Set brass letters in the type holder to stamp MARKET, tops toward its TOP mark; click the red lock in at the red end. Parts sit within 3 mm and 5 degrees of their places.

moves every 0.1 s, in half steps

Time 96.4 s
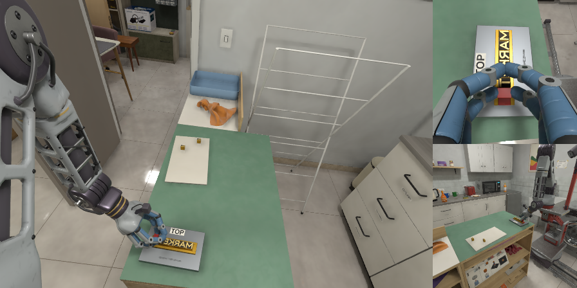C543 R473665318565574485489491401000t518495645i518506645m482514646r482484646e435524315

R504510501492500500500
R504510501
R501508501
R500506500
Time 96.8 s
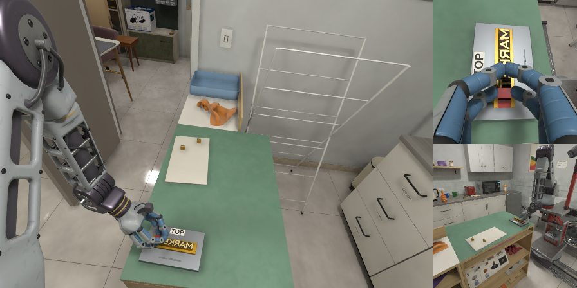C543 R474667318565574483489487402000t518495645i518506645m482514646r482484646e436527317

R500504500
R501502501
R500504503506500500500
R499504499510500499500
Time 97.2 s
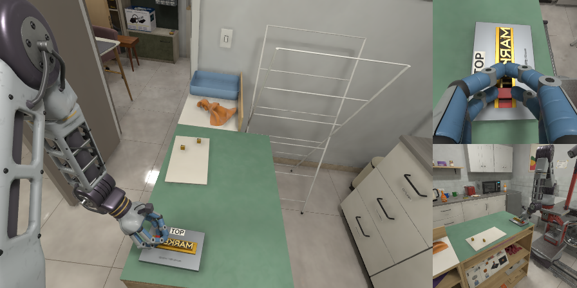C543 R474668318565574484489488401000t518495645i518506645m482515646r482484646e435527317

R499504496514500497500
R497506494517500497500
R497504494516500499500
hold
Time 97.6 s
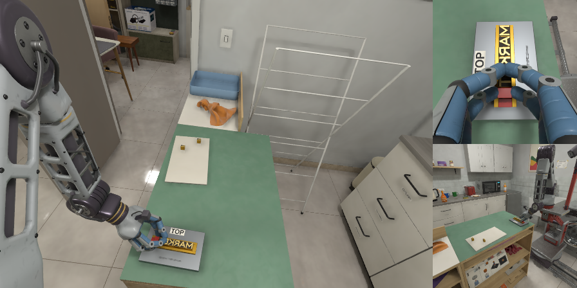C543 R474669317566574492489499401000t518495645i518506645m482515646r482484646e433528317

hold
hold
Rt500509495i500485492m500483493r500517493
R500498500t500501498i500495496m500491496r500510496
Rt500489501i500509500m500502500r500499500
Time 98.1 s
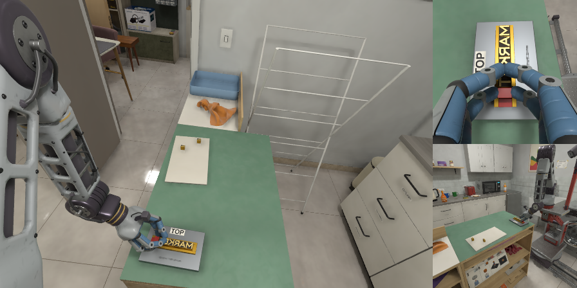C543 R474668317566574492488500401000t518493645i518506645m482515646r482484646e433527317

Rt500484502i500516502m500507501r500494501
Rt500486502m500507501r500494501
Rm500506500
Ri500504500m500502500r500498500
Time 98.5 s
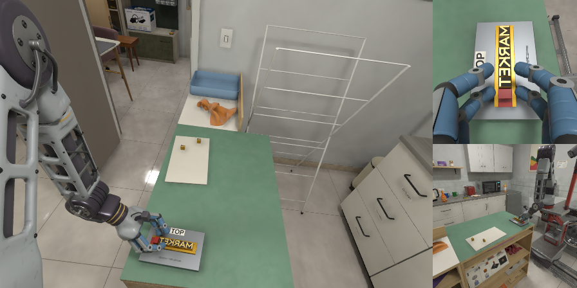C543 R474668317566574492489500401026t518478647i518521647m482522647r482478647e433527317

hold
hold
R497494500
R497486500500502500500t500503500i500498500m500498500r500502500
R499480501t500506500i500495500m500495500r500505500
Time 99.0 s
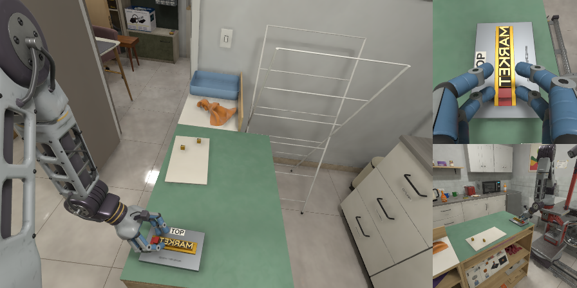C543 R473667317566574492488500401027t518479647i518521647m482522647r482478647e433526316

R499482501500502500500m500495500
R500490500t500506500i500495500m500495500r500505500
Rt500506500i500495500m500495500r500505500
Rt500506500i500495500m500495500r500505500
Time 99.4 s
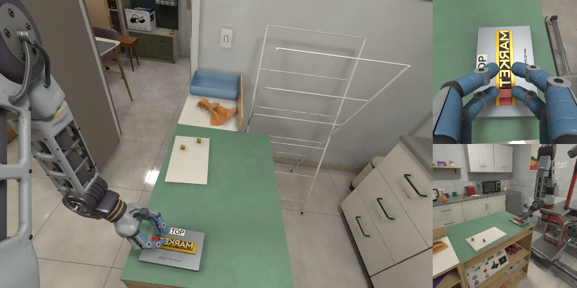C543 R473665317566574492487500401013t518486647i518515647m482516647r482484647e434524314

Rt500506500i500495500m500495500r500505500
Rt500506500i500495500m500495500r500505500
Rt500506500i500495500m500495500r500505500
Ri500495500m500495500r500505500
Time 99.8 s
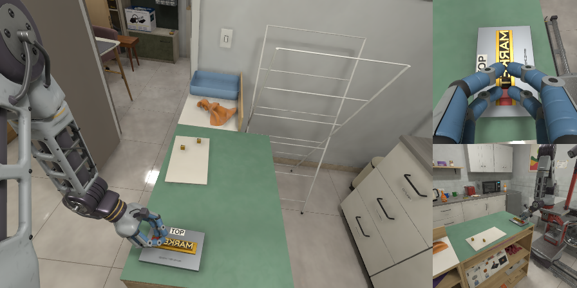C543 R473665317566574492487500401000t518494647i518510647m482510647r482490647e434524314

R500502500i500495500m500495500r500505500
R500506500t500503499i500497499m500497499r500503499
R500508500t500508496i500489495m500490495r500510495
R500508500t500512493i500483491m500484492r500516492
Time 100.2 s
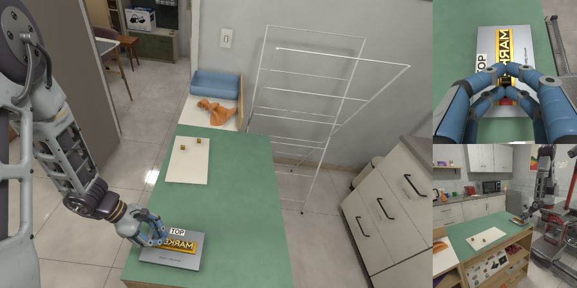C543 R473666317566574492487500401000t518495647i518508647m482506646r482494646e434525314

R500508500t500518490i500475486m500476487r500524487
R500510500i500475486m500477487r500523487
hold
R499500501t500516491
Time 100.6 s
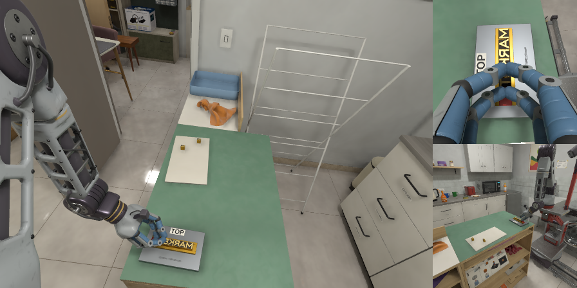C543 R473666317566574492487500401000t518497646i518507646m482505645r482495646e434525315

hold
hold
hold
hold
hold
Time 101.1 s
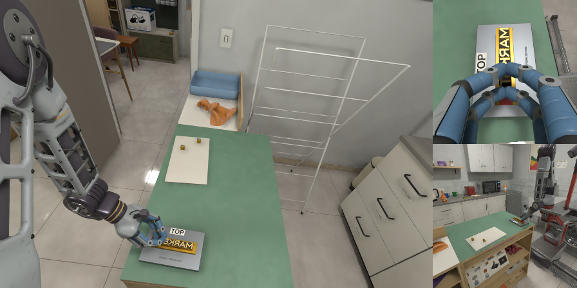C543 R473666317566574492487500401000t518497646i518507646m482505645r482495646e433525315

R500488500
R497474500t500515491i500476487m500479488r500521488
R483458500t500502497i500490494m500492495r500508495
R467446504t500476502i500518501m500520502r500480502
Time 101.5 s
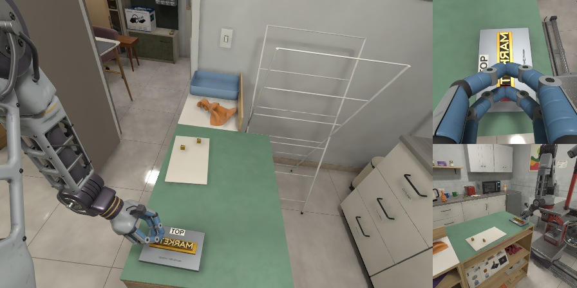C543 R471660317566575492487500401000t518495646i518506646m482506645r482494645e433520310

R463432505t500464502i500538501m500535502r500465502
R466428505t500461501i500538502m500540502r500460502
R469430505i500528500
R472438505i500513499r500486499
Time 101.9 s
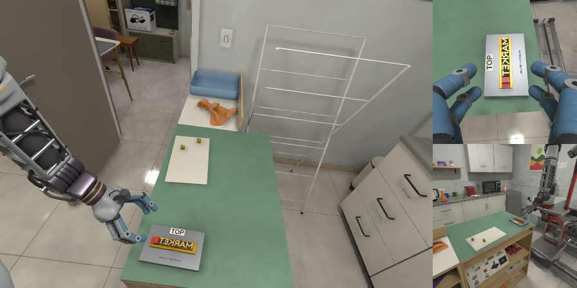C543 R463644319566575492487500401074t518454647i518544647m482544647r482456648e432509296

R480452503m500506499
R486470503
R493486501
hold
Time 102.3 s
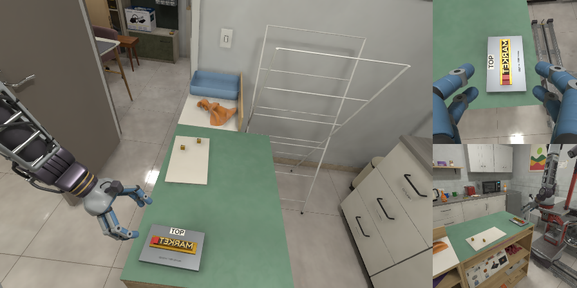C543 R461639319566574491487500401079t518453647i518547647m482548647r482453647e432505289

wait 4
R503500500
hold
hold
hold
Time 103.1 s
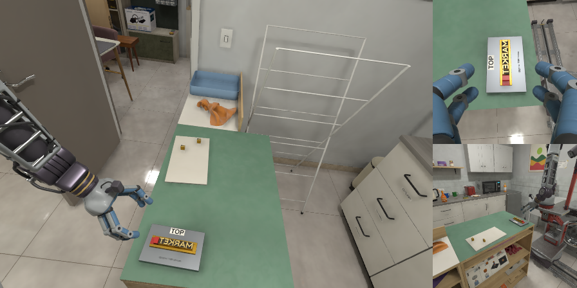C543 R461639319566574491487500401079t518453647i518547647m482548647r482453647e432505289

hold
hold
hold
hold
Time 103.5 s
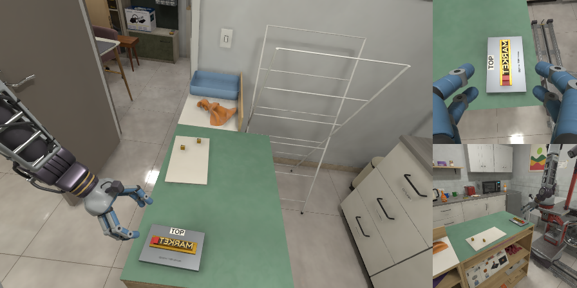C543 R461639319566574491487500401079t518453647i518547647m482548647r482453647e432505289

hold
hold
hold
hold
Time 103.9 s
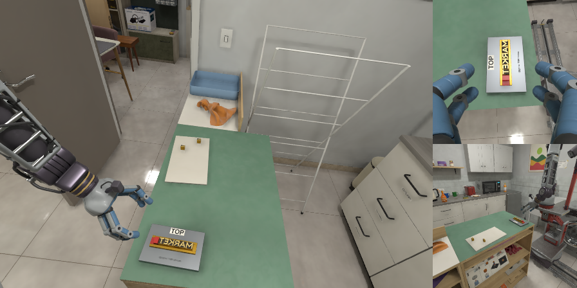C543 R461639319566574491487500401079t518453647i518547647m482548647r482453647e432505289

done
